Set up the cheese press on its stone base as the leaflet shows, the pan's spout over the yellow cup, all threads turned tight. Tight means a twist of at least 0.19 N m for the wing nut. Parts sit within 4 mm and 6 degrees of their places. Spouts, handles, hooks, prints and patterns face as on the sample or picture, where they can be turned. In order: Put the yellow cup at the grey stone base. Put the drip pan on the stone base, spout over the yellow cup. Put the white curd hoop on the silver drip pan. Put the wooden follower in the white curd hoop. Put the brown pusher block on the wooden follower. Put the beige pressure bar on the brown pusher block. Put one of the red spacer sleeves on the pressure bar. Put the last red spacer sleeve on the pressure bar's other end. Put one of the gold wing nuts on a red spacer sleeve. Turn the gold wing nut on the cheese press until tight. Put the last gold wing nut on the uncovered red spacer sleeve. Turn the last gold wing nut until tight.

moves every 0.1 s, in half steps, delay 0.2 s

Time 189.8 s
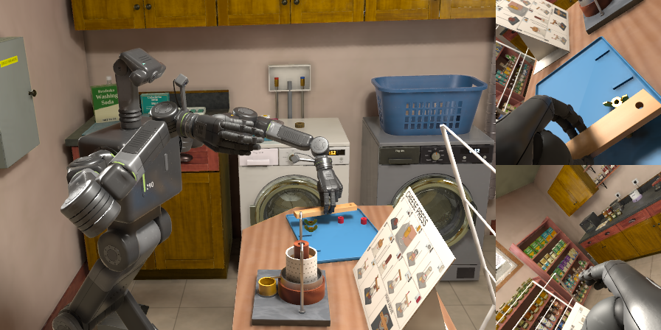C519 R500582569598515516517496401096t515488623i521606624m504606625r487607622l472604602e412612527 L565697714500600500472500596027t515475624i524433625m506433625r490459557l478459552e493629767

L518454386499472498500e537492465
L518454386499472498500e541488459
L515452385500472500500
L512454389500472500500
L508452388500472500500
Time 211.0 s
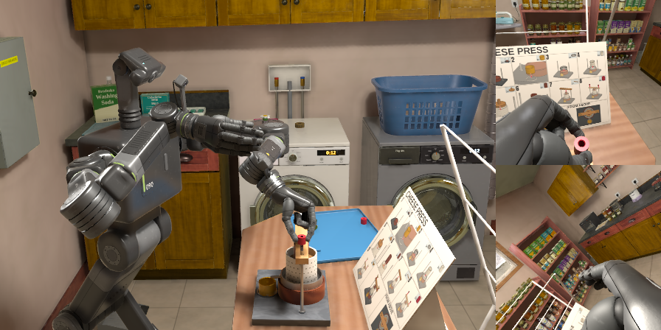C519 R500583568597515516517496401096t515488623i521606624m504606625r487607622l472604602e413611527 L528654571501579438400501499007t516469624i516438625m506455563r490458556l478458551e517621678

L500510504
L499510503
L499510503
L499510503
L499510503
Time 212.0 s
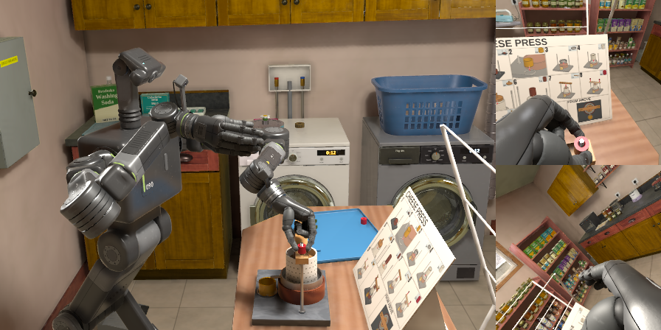C519 R500583568597515516517496401096t515488623i521606624m504606625r487607622l472604602e413611527 L528661571501579438400501499007t516469624i516438625m506455563r490458556l478458551e516625678

Le500496500
hold
hold
hold
Lt501493498i501507498
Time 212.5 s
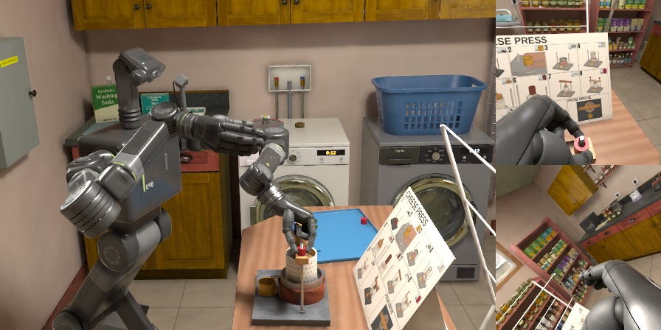C519 R500583568598515516517496401096t515488623i521606624m504606625r487607622l472604602e413611527 L528662571501579438400501499007t517469624i515438625m506455563r490457556l478458551e516624678

Lt500498499i500502499
Lt500501500i500499500
Lt500501500i500499500
Lt500502500i500498500
Lt500502500i500498500
Lt500506500i500494500m500500502r500501502l500501501
Lt500511500i500489500m500502504r500503503l500502504
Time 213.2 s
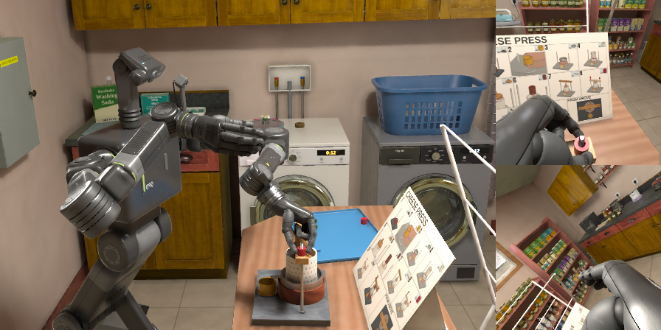C519 R500583568598515516517496401096t515488623i521606624m504606625r487607622l472604602e412611527 L528662571501579438400501499011t516471624i515436625m506455563r490457556l478458551e516625678

Lt499509500m500502508r500502506l501502506
Lt499506500m500501508r500500504l501501503
Lm500500506r500500503l501500502
Lm500499504r500500502l500500502
L499492503r500500502
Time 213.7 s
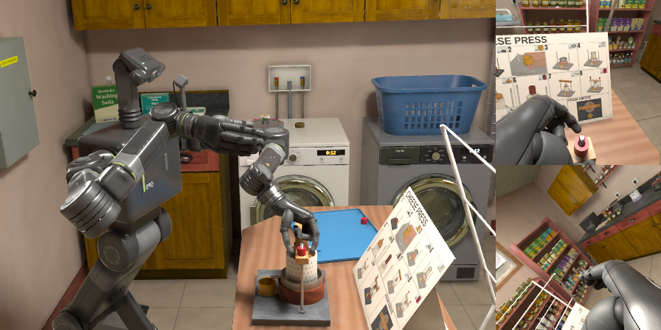C519 R500583568598515516517496401096t515488623i521606624m504606625r487607622l472604602e413611527 L528662571501579438400501499026t516481624i515425625m506457571r490459561l478460556e516625678

L499472503r500500502
L500452504500498500500r500500502l501500502
L501440506500496500500r500500502
L508446516500490500500e500470500
L527476545500482500500r500501501l500501501e507480525
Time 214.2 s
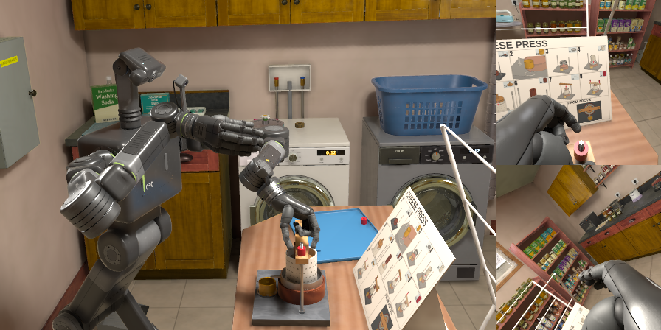C519 R500583568597515516517496401096t515488623i521606624m504606625r487607622l472604602e413611527 L528656571502579439400501498027t515482624i515424625m506456574r490459564l478460558e517621678

L547508573499474498500e514502544
L560528591499472498500e517514560
L563536594500470500500e515520561
L563528594498468501500e511514557
L560530591500468500500e508516556
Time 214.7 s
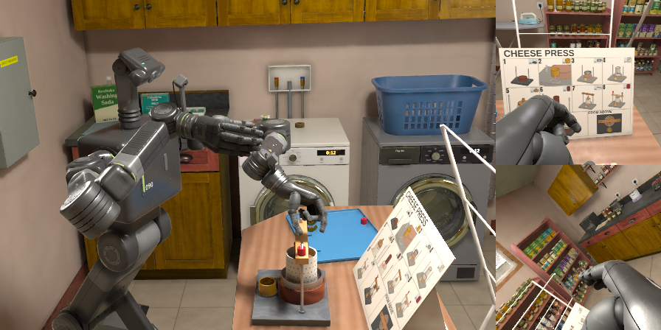C519 R500583568597516516517496401096t515488623i521606624m504606625r487607622l472604602e413612527 L538655585514579440402502480027t515482624i515424625m506456574r490460566l478461560e520621689

L560528591499470498500e506516557
L561534593500470500500e505518553
L561530593500468500500e502518552
L558530592500468500500e500516548
L554530594499468498500e498514549
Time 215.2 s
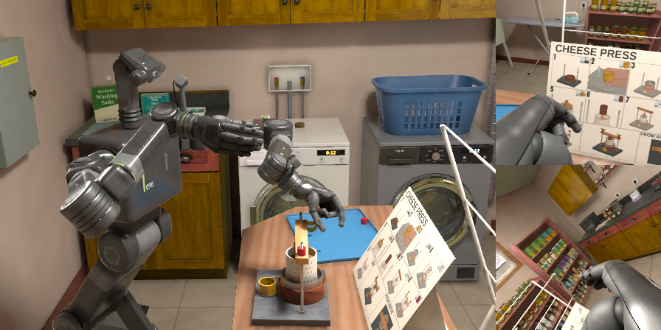C519 R500583568597515516517496401096t515488623i521606624m504606625r487607622l472604602e412612527 L555663608529578445411501455027t515482624i515424625m506456574r490460566l478461560e521625703

L552532597499468498500e497516550
L550530598500468500500e495514551
L548530599500468500500e494514545
L544530599500468500500e493514543
L542530600499470498500e492514544
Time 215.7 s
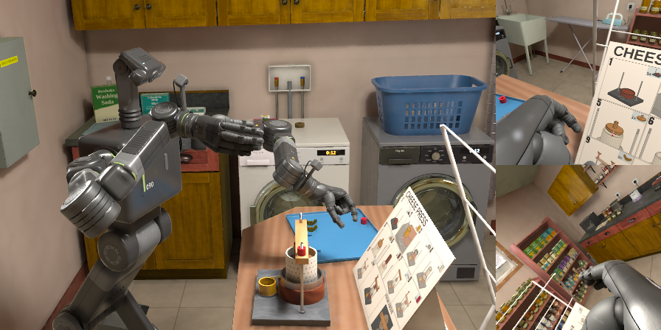C519 R500583568597515516517496401096t515488623i521606624m504606625r487607622l472604602e412612527 L570671632544578455427501432027t515482624i515424625m506456574r490460566l478461560e520629716

L538530601499470498500e490512544
L536530602500468500500e489512543
L533530606500468500500e488512541
L531530605500468500500e486514542
L529530606499468498500e487508539
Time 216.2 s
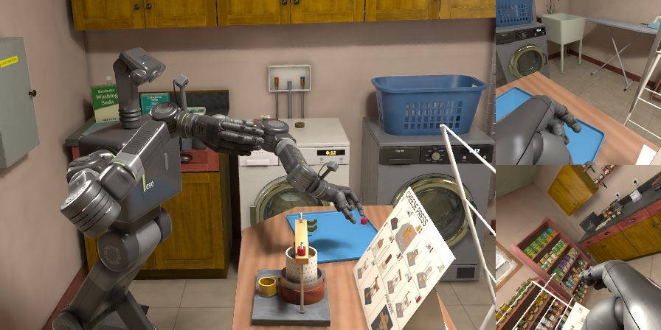C519 R500583568597516516517496401096t515488623i521606624m504606625r487607622l472604602e412612527 L581679658555577468448501415027t515482624i515424625m506456574r490460566l478461560e518632727

L527530606497468499500
L525530605500470500500
L525530605500470500500
L525528605500468500500e488506526
L524528604499468498500e490504520
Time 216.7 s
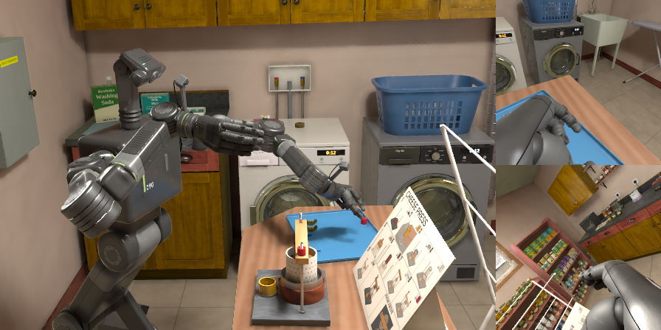C519 R500583569597516516517496401096t515488623i521606624m504606625r487607622l472604602e413612527 L588688685561577483472501404027t515482624i515424625m506456574r490460566l478461560e514635736

L525526601499470498500
L521530594500474500500
L515534570500480500500
L509534542500488500500
L503522516500494500500
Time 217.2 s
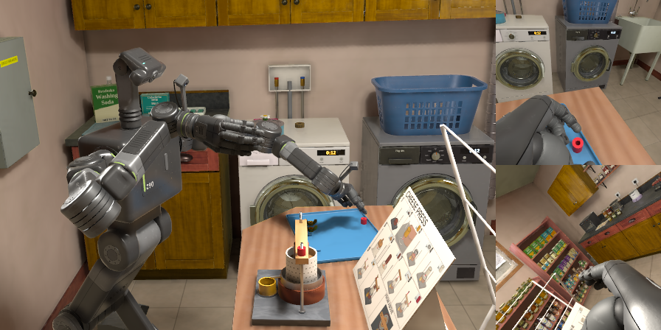C519 R500583569597516516517496401096t515488623i521606624m504606625r487607622l472604602e412612527 L595696711564577498497500400027t515482624i515424625m506456574r490460566l478461560e512637740

hold
hold
hold
hold
hold
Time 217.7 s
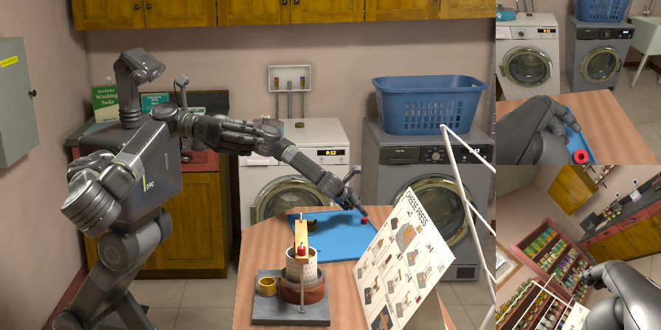C519 R500583569597516516517496401096t515488623i521606624m504606625r487607622l472604602e412612527 L596700715564577501501500400027t515482624i515424625m506456574r490460566l478461560e512639739

L497498499
L497498497
L497496497
hold
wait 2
L500510500t500496500i500503500
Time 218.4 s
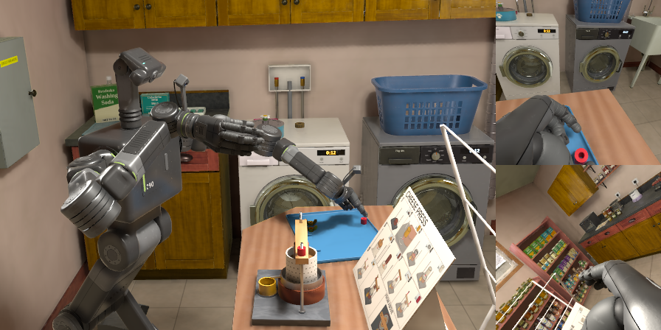C519 R500583569597516516517496401096t515488623i521606624m504606625r487607622l472604602e413612527 L596700714564577501501500400027t515482624i515424625m506456574r490460566l478461560e512639739

L500524500t500495500i500504500
L499530498t500495500i500504500
L497526499t500495500i500504500
L497524499t500496500i500504500e502506490
L498522501t500496500i500504500
L497512499t500496500i500504500
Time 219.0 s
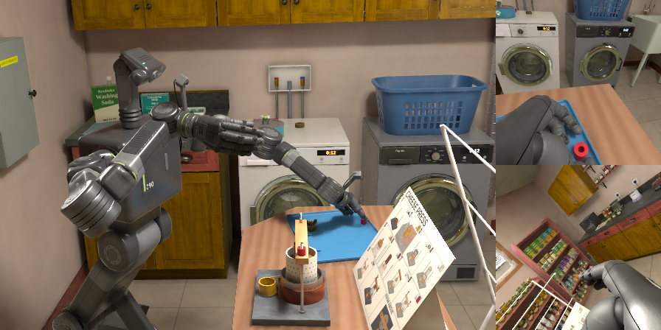C519 R500583569597516516517496401096t515488623i521606624m504606625r487607622l472604602e413612527 L596706714564577501501500400019t516476625i515429625m506456574r490460566l478461560e512642737

L497504499t499495500i499504500
Lt500495500i500504500
Lt500495500i500504500
Lt500495500i501505500
Lt500499500i500501500
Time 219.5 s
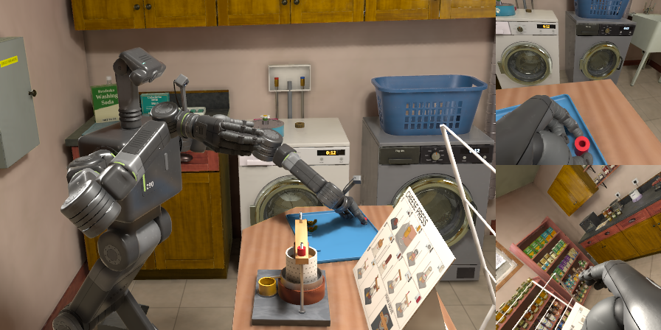C519 R500583569597516516517496401096t515488623i521606624m504606625r487607622l472604602e412611527 L596709714564577501501500400009t515470625i515435625m507456574r490460566l478461560e513642736

Lt500495498i500505498m500500499r500500499l501500499
Lt501491497i501509497m500500497r500500497l501500497
Lt501488496i502511496
Lt501489497i502510497m500500497r500500497
Lm500500497r500500497l501499497
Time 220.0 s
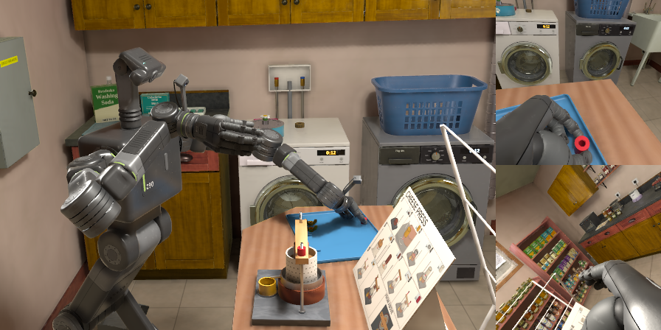C519 R500583569597516516517496401096t515488623i521606624m504606625r487607622l472604602e412611527 L596709714564577501501500400007t515468624i515437625m507456572r490460564l479461558e513642736

Li501510497m500500497
Lm500500497r500500497
Lm500500497r500499497l500500498
L497494499
L495474498499506498500m500500497r500499497l500500498
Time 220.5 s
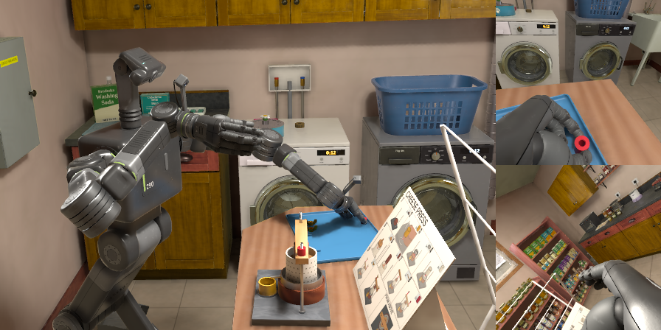C519 R500583569597516516517496401096t515488623i521606624m504606625r487607622l472604602e412611527 L596709714564577501501500400007t515468624i515437625m507456568r490460560l479460555e513642736

L491452491499512498500
L475444470500524500500m500500497r500499498l500499498
L460450446500532500500
L450454430500538500500e487474535
L450452426500540500500m500499499r499498499l500499499e489474529
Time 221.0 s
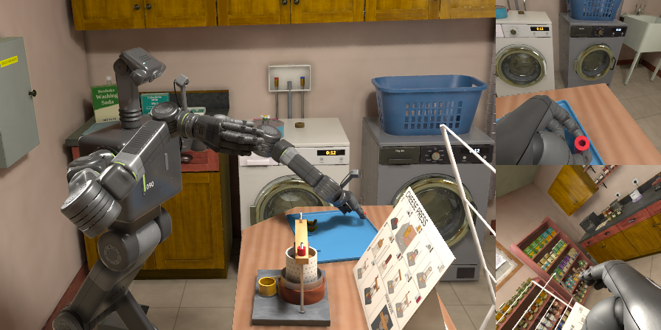C519 R500583569597516516517496401096t515488623i521606624m504606625r487607622l472604602e412611527 L593701710564577493490500401007t515468624i515437625m507456564r490459557l479460552e510638743

L449452427500542500500e491476524
L448452425500542500500
L449454427500540500500
L449454427500540500500
L449452427500540500500
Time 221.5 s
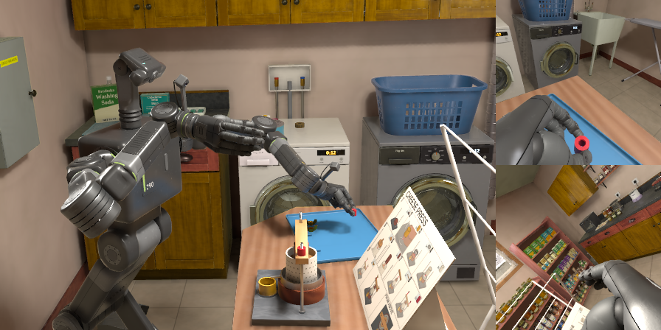C519 R500583569597516516517496401096t515488623i521606624m504606625r487607622l472604602e413612527 L580689691558577472456500410007t515468624i515437625m507455563r490457556l478459550e508633749

L450452426499540498500e497482508
L450454426500540500500e500480504
L450454426500542500500e501482502
L450452424500542500500e503482501
L450452426500540500500
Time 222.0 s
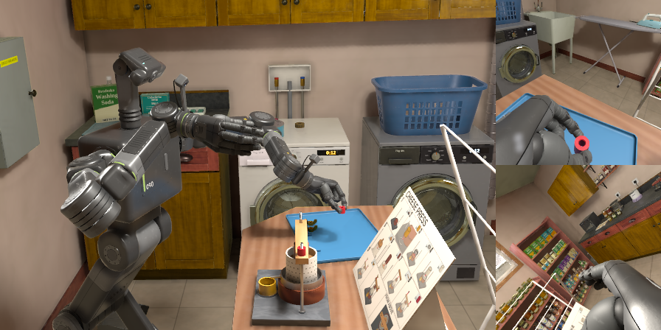C519 R500582569597516516517496401096t515488623i521606624m504606625r487607622l472604602e413612527 L567678672545577454428500430007t515468624i515437625m507455563r490457556l478459550e507629750

L452452425500540500500
L452454425500540500500
L450454424500542500500
L450452424500542500500e512480479
L450452424500542500500e513478481
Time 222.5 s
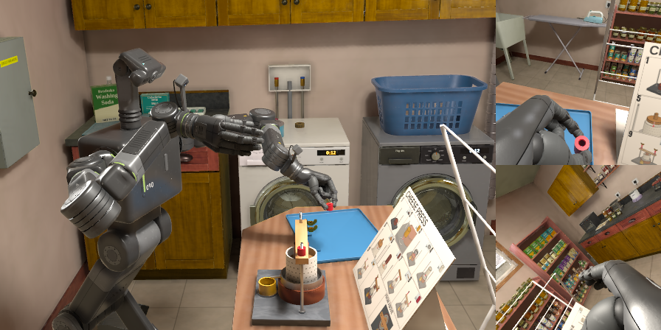C519 R500582569597516516517496401096t515488623i521606624m504606625r487607622l472604602e413612527 L555667652526577442409501460007t515468624i515437625m507455563r490457556l478459550e510625748

L451452423498540501500e515478475
L451454423498540501500e516480468
L452454425500540500500e517480466
L453454427500540500500e516476464
L455460431500538500500
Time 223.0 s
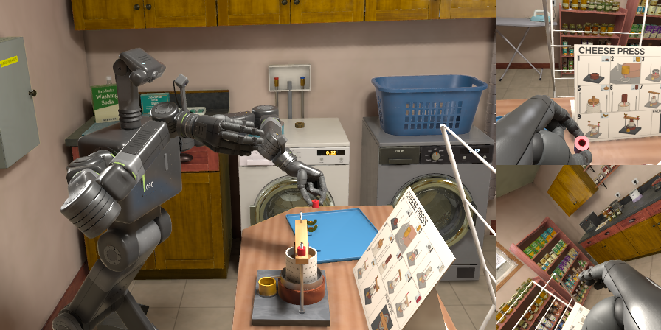C519 R500582568597516516517496401096t515488623i521606624m504606625r487607622l472604602e413612527 L542655633504577436400500494007t515468624i515437625m507455563r490457556l478459550e513620740

L466478445500528500500
L474504463500520500500
L488508484
hold
hold
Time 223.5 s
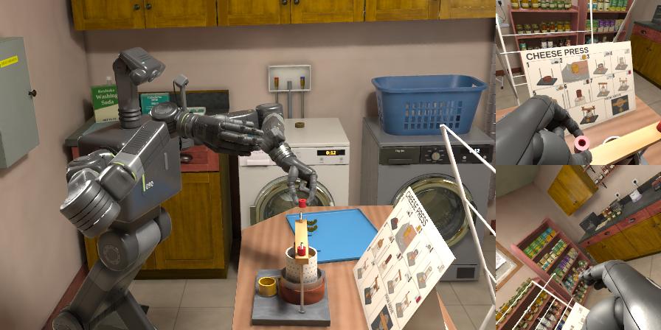C519 R500583568597516516517496401096t515488623i521606624m504606625r487607622l472604602e412611527 L532651619488577438402500519007t515468624i515437625m507455563r490457556l478459550e516618733

hold
hold
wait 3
L499500503
hold
hold
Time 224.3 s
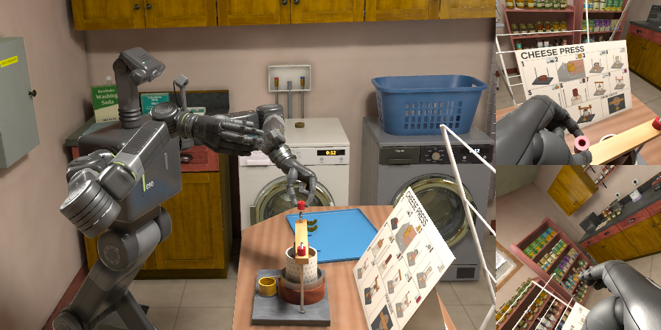C519 R500583568597516516517496401096t515488623i521606624m504606625r487607622l472604602e412611527 L532651619488577437402500519007t515468624i515437625m507455563r490457556l478459550e516618733

hold
L496498502
L496502500
L496506500502500499500
L496508500
L496508502
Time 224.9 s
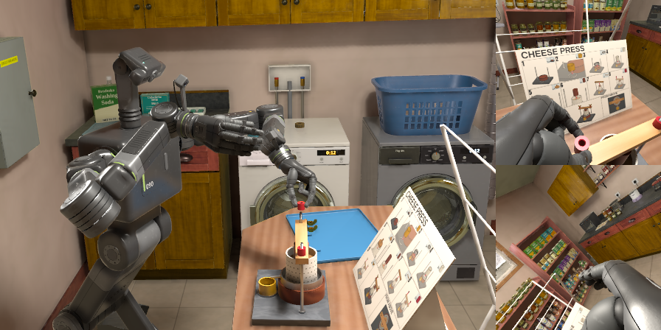C519 R500583568597516516517496401096t515488623i521606624m504606625r487607622l472604602e412611527 L532652619488577437402500519007t515468624i515437625m507455563r490457556l478459550e516619733

L496510502
L498510501
L498510501
L498510501501500502500
L498510501
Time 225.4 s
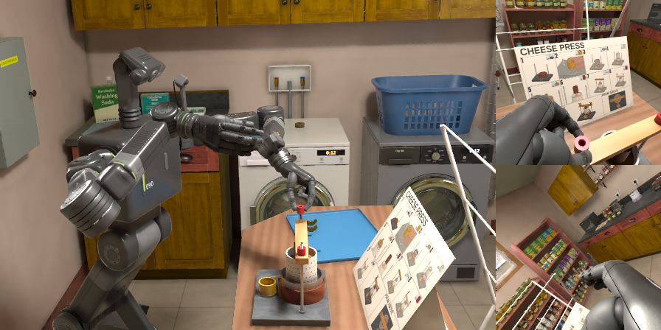C519 R500583568597516516517496401096t515488623i521606624m504606625r487607622l472604602e412611527 L532654619488577438402500519007t515468624i515437625m507455563r490457556l478459550e516620733

L498510501
L498510501
L496510502
L498510501
L498510501
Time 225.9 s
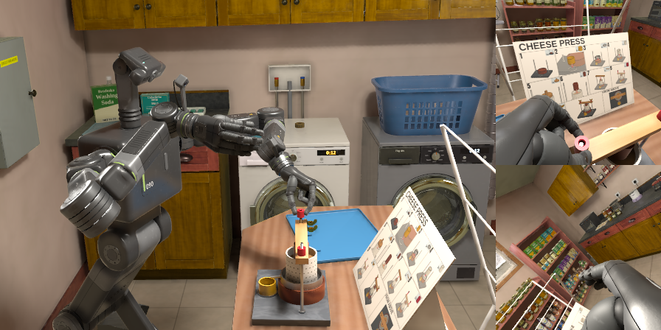C519 R500583568597516516517496401096t515488623i521606624m504606625r487607622l472604602e412611527 L532658619487578438402499519007t515468624i515437625m507455563r490457556l478459550e516621733

L498508501
L496508502
L498508501
L498510501
hold
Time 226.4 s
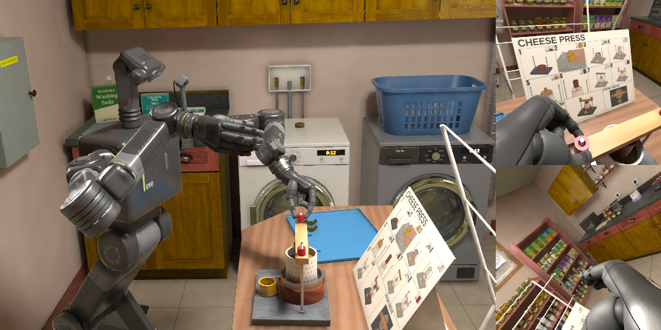C519 R500583568597516516517496401096t515488623i521606624m504606625r487607622l472604602e412611527 L532660619487578438402500519007t515468624i515437625m507455563r490457556l478459550e516623733

hold
hold
Lt500491497i501507498
Lt500497499i500503499
Lt500501500i500499500
Lt500502500i500499500
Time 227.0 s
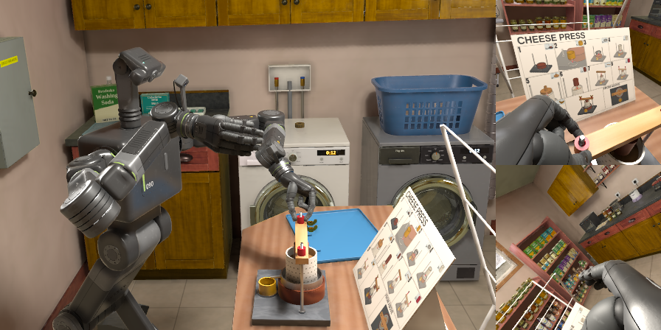C519 R500583568597516516517496401096t515488623i521606624m504606625r487607622l472604602e412611527 L532662619487578438402499519007t515467624i515437625m507455563r490457556l478459550e516624733

Lt500502500i500498500
Lt500502500i500498500
Lt500507500i500495500m500501502r500501501l500501501
Lt500511500i500491500m500501505r500501502l501503503
Li500493500m500501506r500502506l500501504
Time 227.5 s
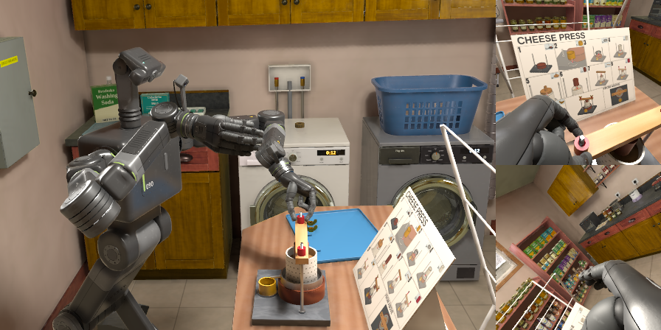C519 R500583568597516516517496401096t515488623i521606624m504606625r487607622l472604602e412611527 L532662619487578438402500519013t515472624i515433625m507455563r490457556l478459551e516624733

Lm499500506r500501504l501501503
Li500498500m499500506r501503504l501500506
Lm500500505r500502504
L499494503
L499474503r500500502l500500502e500482500
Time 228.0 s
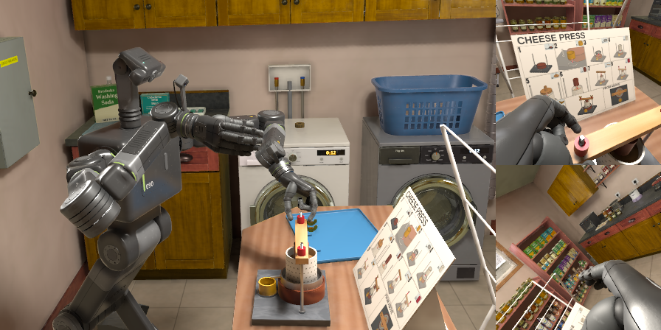C519 R500583568597516516517496401096t515488623i521606624m504606625r487607622l472604602e412611527 L532662619487578438402500519026t515481624i515425625m506456572r490461562l479461558e516624733

L496452502499502498500r500499501e499472503
L497440503501506497500r500499501e498468505
L501444511503510497500r500499501e494468511
L507480539507518492500r500499501
L511512567509528487500
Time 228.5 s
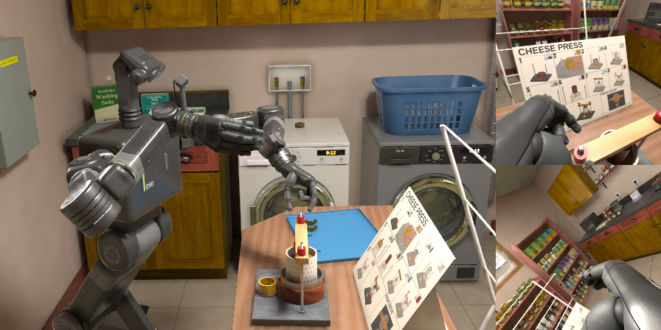C519 R500583568597516516517497401096t515488623i521606624m504606625r487607622l472604602e413612527 L532652620486578439403501523026t515481624i515425625m507456574r490460565l478461560e516618734

L514540588513534485500r500500501
L517544594512536483500
L517544594512536483500
L516544592513536485500
L515542590515536484500
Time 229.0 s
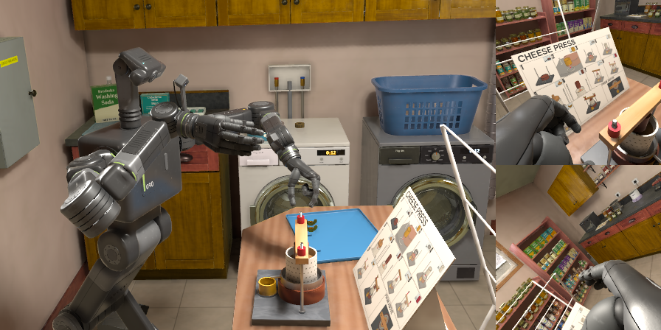C519 R500583569597516516517496401096t515488623i521606624m504606625r487607622l472604602e412612527 L536660640482586452413509549026t515481624i515425625m507456574r490460566l479461560e506620753

L516542592514536483500
L516544592514536483500
L516544592515538484500
L515542590513538485500
L513544591512538483500
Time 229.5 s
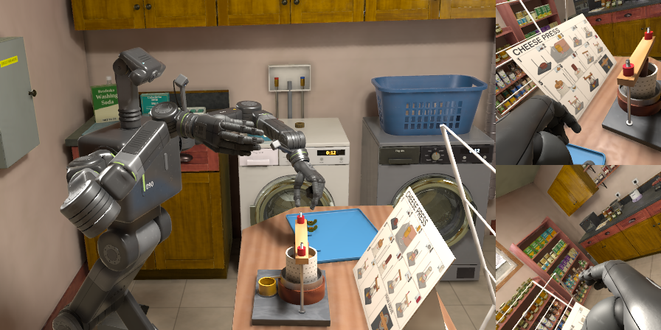C519 R500582569597516516517496401096t515488623i521606624m504606625r487607622l472604602e412611527 L540671664481593468433512574026t515481624i515425625m507456574r490460566l479461560e495622765

L513544591514538483500
L513544591514538483500
L515544590515536484500
L513544591515536484500
L515542590514536483500
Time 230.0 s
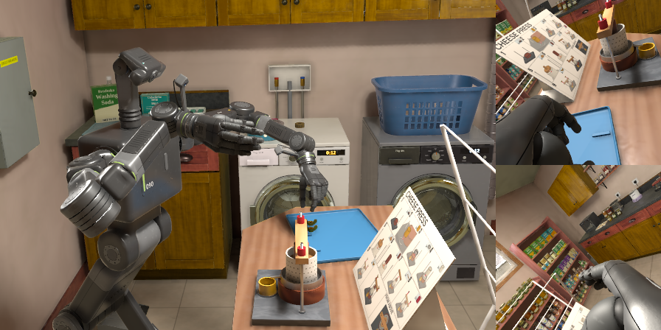C519 R500582569597516516517496401096t515488623i521606624m504606625r487607622l472604602e412611527 L544683687486598484461510592026t515481624i515425625m507456574r490460566l479461560e489624771

L513544591514538483500
L512544587513536485500
L512542583513534485500
L508544560510526489500
L506544537507516492500
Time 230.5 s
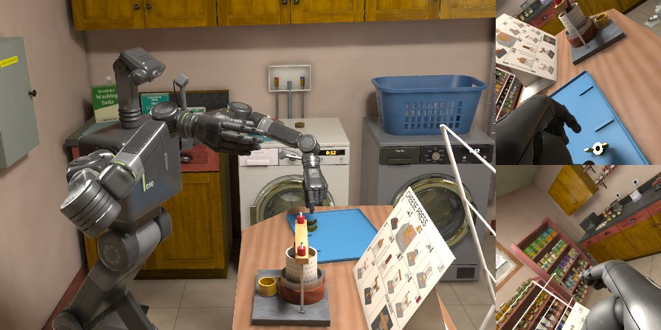C519 R500582569597516516517496401096t515488623i521606624m504606625r487607622l472604602e412611527 L549694710497600497492503600026t515481624i515425625m507456574r490460566l479461560e487625772

L502528514
L500510504
hold
hold
hold
